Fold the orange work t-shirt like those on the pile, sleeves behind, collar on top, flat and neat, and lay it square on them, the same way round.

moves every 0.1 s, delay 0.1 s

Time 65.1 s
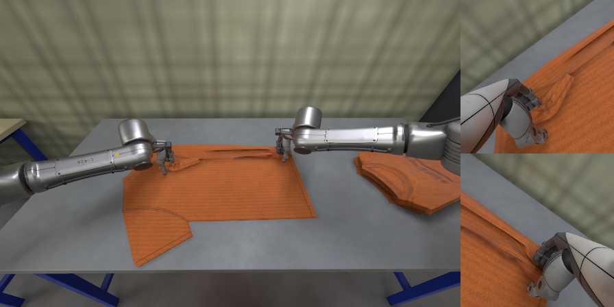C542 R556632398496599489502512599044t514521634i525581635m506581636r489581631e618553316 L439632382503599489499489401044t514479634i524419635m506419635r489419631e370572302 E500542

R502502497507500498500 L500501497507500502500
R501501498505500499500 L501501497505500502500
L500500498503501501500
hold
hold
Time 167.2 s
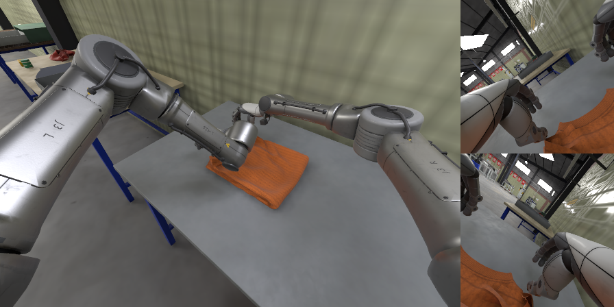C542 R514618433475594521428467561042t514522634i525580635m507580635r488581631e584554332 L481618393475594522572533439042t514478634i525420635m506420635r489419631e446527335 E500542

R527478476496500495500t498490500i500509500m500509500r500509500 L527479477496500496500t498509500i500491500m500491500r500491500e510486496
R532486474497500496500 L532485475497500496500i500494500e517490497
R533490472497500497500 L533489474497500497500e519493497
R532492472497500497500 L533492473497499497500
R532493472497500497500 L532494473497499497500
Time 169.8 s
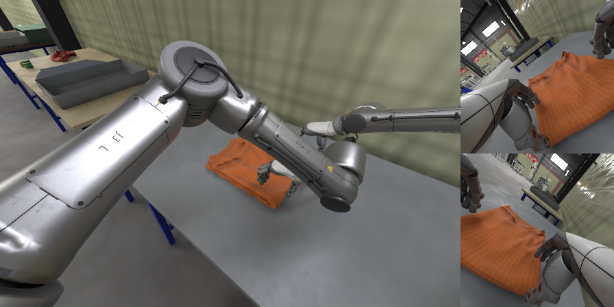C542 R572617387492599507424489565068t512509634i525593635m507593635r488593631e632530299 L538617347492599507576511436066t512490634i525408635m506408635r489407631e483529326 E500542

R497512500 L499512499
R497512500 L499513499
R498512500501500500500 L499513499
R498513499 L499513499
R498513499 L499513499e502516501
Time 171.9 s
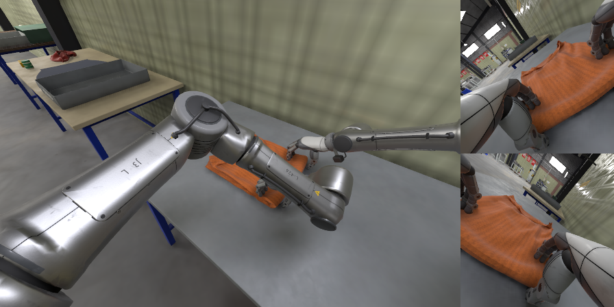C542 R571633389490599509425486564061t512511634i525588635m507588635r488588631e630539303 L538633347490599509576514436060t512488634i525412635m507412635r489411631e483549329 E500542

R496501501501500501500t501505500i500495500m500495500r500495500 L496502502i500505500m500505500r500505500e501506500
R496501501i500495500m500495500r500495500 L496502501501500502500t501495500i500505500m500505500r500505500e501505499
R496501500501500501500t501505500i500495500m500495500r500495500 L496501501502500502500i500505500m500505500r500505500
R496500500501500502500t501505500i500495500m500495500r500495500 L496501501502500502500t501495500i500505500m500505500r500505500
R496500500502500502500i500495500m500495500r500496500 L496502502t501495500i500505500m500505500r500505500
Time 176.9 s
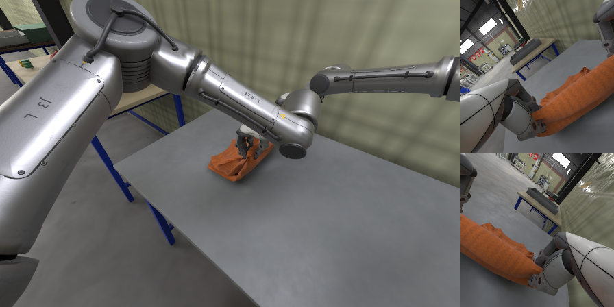C542 R550597406494600505424492564007t515531635i525554636m506554636r489553632e615523314 L517598365494600505576507436005t516468635i525447635m509446636r488447631e459515331 E500542

R498496499500500499500t505540483 L499497499t505460483
Rt505540483 Lt505460483
Rt505540483 Lt505460483
R499499499t505540483 Lt505460483
Rt505540483 Lt505460483
Rt505540483 L498499499t505460483
Rt505540483 L498499499t505460483
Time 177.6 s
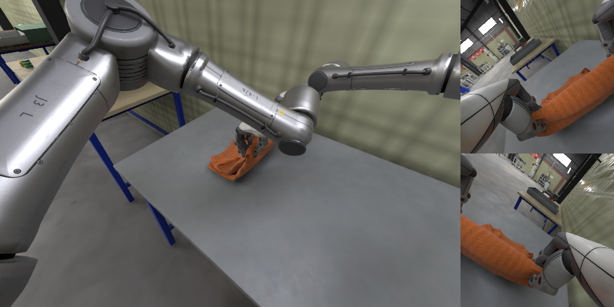C542 R550596406495600505424493564007t515531635i525554636m506554636r489553632e613522315 L517597365495600504576507436005t516467635i525447635m509446636r488447631e458514331 E500542

Rt505540483 Lt505460483
Rt505540483 Lt505460483
Rt505540483 Lt505460483
Rt505540483 Lt505460483
R498496500t505540483 L498496500t505460483
R495490502t505540483 L495491502t505460483
R492484504500500499500t505540483 L492484505500500499500t505460483
R489479506499500499500t505540483 L489479507499500499500t505460483
R488475507499500498500t505540483 L487476508499500499500t505460483
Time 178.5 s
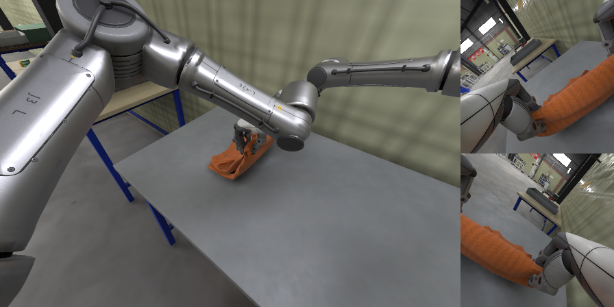C542 R548593407495600504424493565007t515531635i525554636m506554636r489553632e612522315 L515593366495600504576507436005t516467635i525447635m509446636r488447631e455513331 E500542

R488474507t505540483 L487475508499500498500t505460483
R489474507499500499500t505540483 L488475507t505460483
R488475506499500499500t505540483e482493508 L488475507499500499500t505460483
R488475505499500498500t505540483e481491508 L488475507499500499500t505460483
R489474505t505540483e482493508 L488475506499500499500t505460483
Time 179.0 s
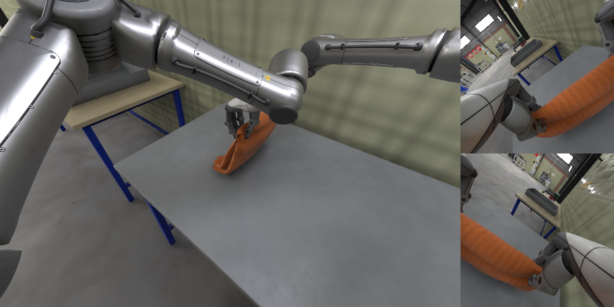C542 R543581412497600502424496565007t515531635i525554636m506554636r489552632e605517318 L509581371497600502576503435005t516467635i525447635m509446636r488447631e448506329 E500542

R489473505t505540483e483493507 L487474506t505460483
R489475505499501499500t505540483 L487475506499501499500t505460483
R489475504t505540483 L487475506t505460483
R488475504500501499500t505540483 L487475506500501500500t505460483
R488474504500501499500t505540483 L488474505500502500500t505460483e491490494
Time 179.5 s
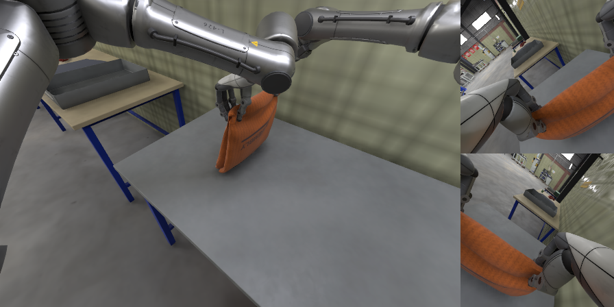C542 R538568415499600501425499566007t515531635i525554636m506554636r489552632e598512321 L503568375499600501576501435005t516467635i525447635m509446636r488447631e441501326 E500542

R490474503500502499500t505540483 L487474505t505460483e490489493
R490474502t505540483 L487475504500502499500t505460483
R490473501500502499500t505540483 L487474504t505460483
R491475499500503499500t505540483 L489475503500503500500t505460483
R494476497500504499500t505540483 L490477502500505500500t505460483
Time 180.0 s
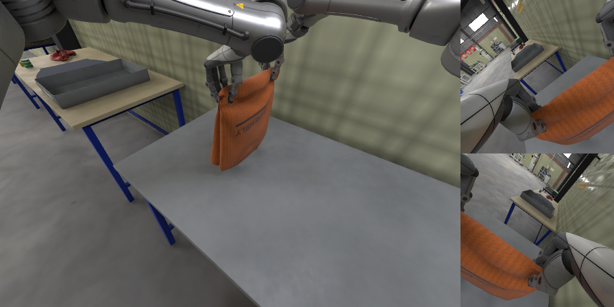C542 R533555417500600500426500568007t515531635i525554636m506554636r489552632e591508322 L497555378500600500574500432005t516467635i525447635m509446636r488447631e435495323 E500542

R499480493500506500500t505540483e495487496 L492480499500506500500t505460483
R501482488500508500500t505540483 L493483496500508500500t505460483
R504485483500509500500t505540483 L493485494500509500500t505460483
R505488480500508500500t505540483 L493488494500508500500t505460483
R505491482500507500500t505540483 L495491495500507499500t505460483
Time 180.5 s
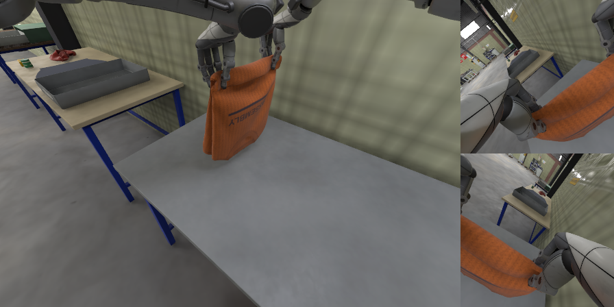C542 R532545413500600500435500576007t515531635i525554636m506554636r489552632e592499317 L493546378500600500565500424005t516467635i525447635m509446636r488447631e428491320 E500542

R504494486500505500500t505540483 L497494496500505499500t505460483
R503496490500504500500t505540483 L497496496500504500500t505460483
Rt505540483 Lt505460483
Rt505540483 Lt505460483
Rt505540483 Lt505460483
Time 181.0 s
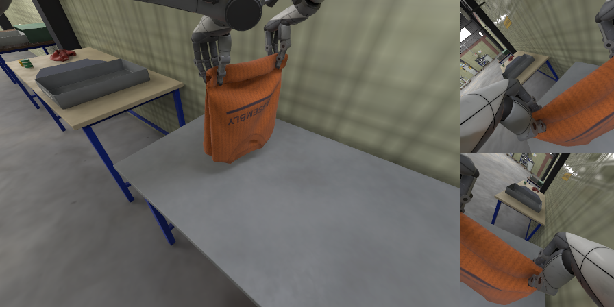C542 R534543407500600501442499581007t515531635i526554636m506554636r489552632e597495312 L492543377500600500558500419005t516467635i525447635m509446636r488447631e424490318 E500542

Rt505540483 L499499499t505460483
Rt505540483 Lt505460483
Rt505540483 Lt505460483
Rt505540483 Lt505460483
Rt505540483 Lt505460483
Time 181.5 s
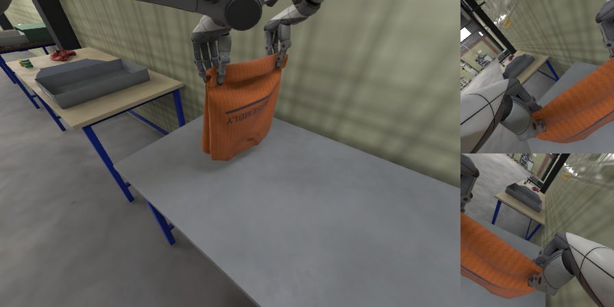C542 R534543407500600500442500581007t515531635i526554636m506554636r489552632e597495312 L492543377500600500558500419005t516467635i525447635m509446636r488447631e424490318 E500542

Rt505540483 Lt505460483
Rt505540483 Lt505460483
Rt505540483 Lt505460483
Rt505540483 Lt505460483
Rt505540483 Lt505460483
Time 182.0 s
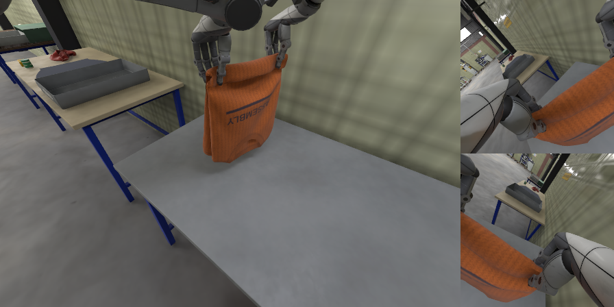C542 R534543407500600500442500581007t515531635i526554636m506554636r489552632e597495312 L492543377500600500558500419005t516467635i525447635m509446636r488447631e424490318 E500542

Rt505540483 Lt505460483
Rt505540483 Lt505460483
Rt505540483 Lt505460483
Rt505540483 Lt505460483
Rt505540483 Lt505460483
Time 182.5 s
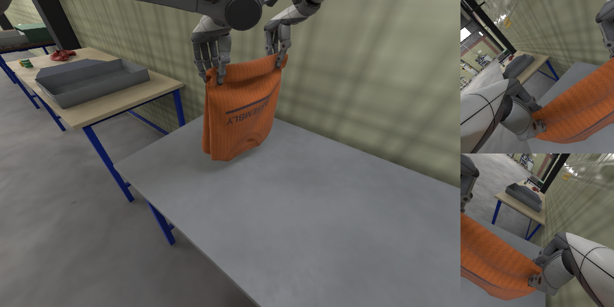C542 R534543407500600500442500581007t515531635i526554636m506554636r489552632e597495312 L492543377500600500558500419005t516467635i525447635m509446636r488447631e424490318 E500542

Rt505540483 Lt505460483
Rt505540483 Lt505460483
Rt505540483 Lt505460483
Rt505540483 Lt505460483
R498499496500501500500t505540483 L497499498500501500500t505460483
R496498490500504500500t505540483 L492499496500504500500t505460483
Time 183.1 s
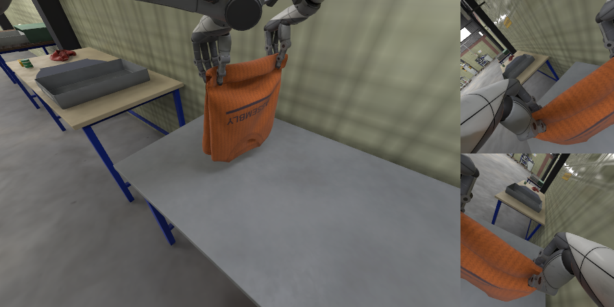C542 R534543407500600500442500581007t515531635i526554636m506554636r489552632e597495312 L492543377500600500558500419005t516467635i525447635m509446636r488447631e424490318 E500542

R493498483500507499500t505540483 L486498493500507500500t505460483
R489497477500509499500t505540483e498483488 L481498491500509499500t505460483
R487498473500510500500t505540483m499488493e497481487 L478498490500510499500t505460483
R487498473500511500500t505540483 L477499490500511500500t505460483
R488499473500511500500t505540483 L478499491500511500500t505460483
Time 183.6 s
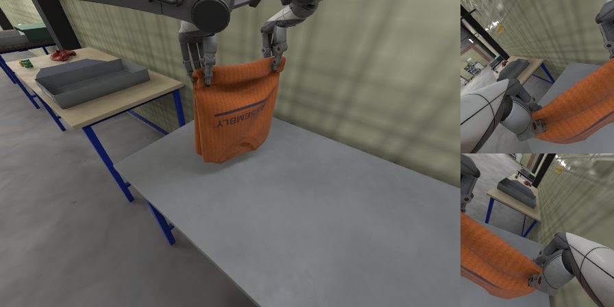C542 R530542398500600500454500589007t515531635i526554636m504554636r489552631e598488306 L484543374500600500546500411005t516467635i525447635m509446637r488447631e414491316 E500542

R488499474500511500500t505541483m503489494 L480499492500511500500t505460483e472504489
R488499474500511500500t505541483 L481499492500511500500t505460483e474503488
R487499473500511500500t505541483 L481498491500511500500t505460483
R487499473499511500500t505541483m498488494 L481498491500511500500t505460483
R487499473499510500500t505541483e488486491 L481499492499511500500t505460483
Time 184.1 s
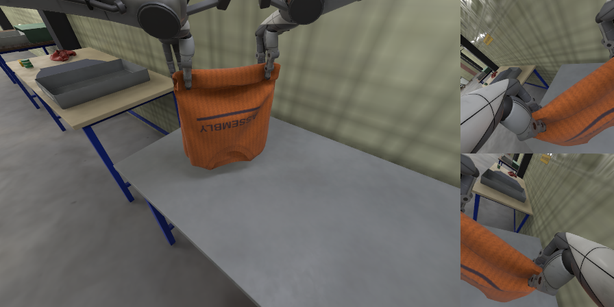C542 R524542384500600501472499596007t515531635i526554636m509554635r489551631e596479299 L473543370500600501528501404004t516467635i525447635m509446637r488447631e398493309 E500542

R487498474500510500500t505541483 L482499493499510500500t505460483
R486498474500510500500t505541483 L483499492500510500500t505460483
R486498474499510500500t505541483 L484498492500510500500t505460483
R486499475499510499500t505541483 L484499493500510500500t505461483
R486499475500510499500t505541483 L485499493500510499500t505461483
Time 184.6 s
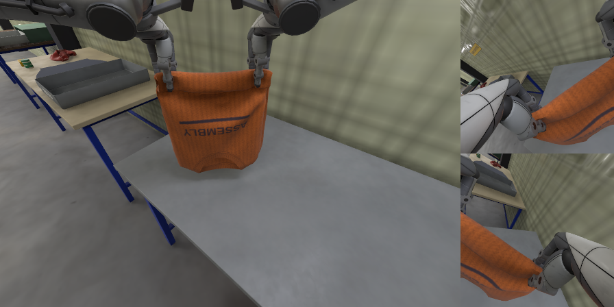C542 R516542371500600500491500600007t515531635i526554636m509554636r489551631e591472294 L464542367500600500509500400004t516467635i525447635m509446637r488447631e386496302 E500542

R486499475500510500500t505541483e481487493 L485498493500510499500t505461483
R486499474500510500500t505541483 L486498492500510500500t505461483
R486498474499510500500t505541483 L487499492500510500500t505461483
R486499475499510500500t505541483 L487499492500510500500t505461483
R486499476500510500500t505541483 L487499493500510500500t505461483
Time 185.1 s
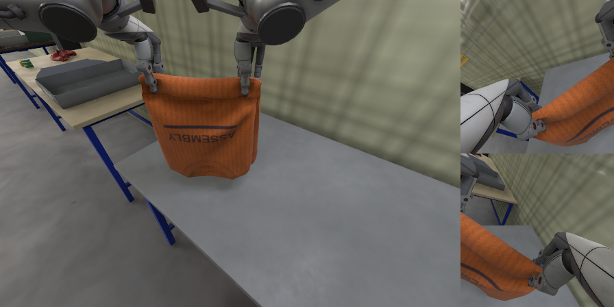C542 R509542359500600500509500600007t515531635i526554636m509554636r489551631e582465289 L456542364500600500491500400004t516467635i525447635m509446637r488447631e376500295 E500542

R485499475500510499500t505541483 L487499493500510500500t505461483
R485498475500510500500t505541483e474489491 L488498493500510500500t505461483
R485499476499509500500t505541483e474490490 L489498493500509500500t505461483
R485499476499509500500t505541483 L489498493500509500500t505461483
R485499476500510500500t505541483 L490499493499510500500t505461483
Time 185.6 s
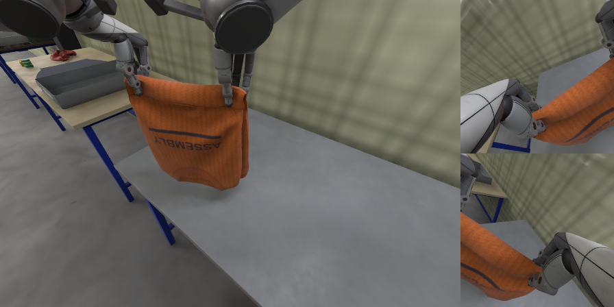C542 R500542347500600500526500597007t515531635i526554636m509554636r489551631e571459284 L450542361500600501474501403004t516467635i525447635m509445637r488447631e369503287 E500542

R485499476500510500500t505541483 L490498493500510500500t505461483
R484498476500509500500t505541483m496487493e479498500 L490498492500509500500t505461483
R484498477499509499500t505541483e481501505 L491498492500509500500t505461483
R484499477499510500500t505541483e479501503 L491499493500510500500t505461483
R484499477500510500500t505541483e479502503 L491499493500510500500t505461483
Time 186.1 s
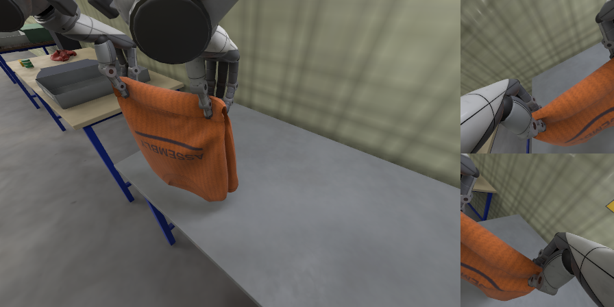C542 R491542335500600500542500591007t515531635i526554636m509554636r489551631e559456281 L444542357500600500458501409004t516467635i525447635m509445637r489447631e364506280 E500542

R483499477500509500500t505541483e479503504 L491498492500509500500t505461483
R483499477499509500500t505541483 L492498491500509500500t505461483
R483499478499510500500t505541483 L492498491500509500500t505461483
R483498478500510500500t505541483e476503501 L492498491500510500500t505461483
R482499478500509500500t505541483e478506505 L492499491500510500500t505461483
